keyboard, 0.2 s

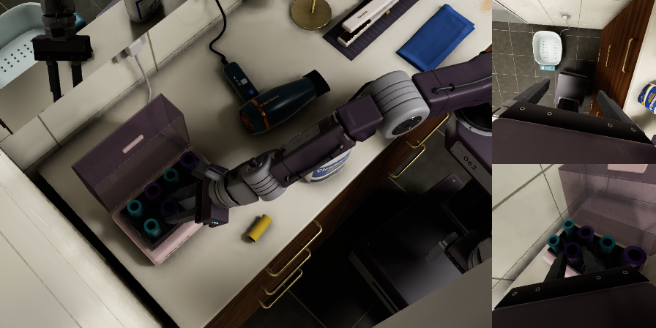R -146 1139 372, -71 71 0, 1 0 100, 35. L 377 1018 195, 0 100 0, -58 0 82, 110. Camera 1232, 0 92 38, 100 0 0

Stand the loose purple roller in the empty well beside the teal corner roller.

R> f3 x4
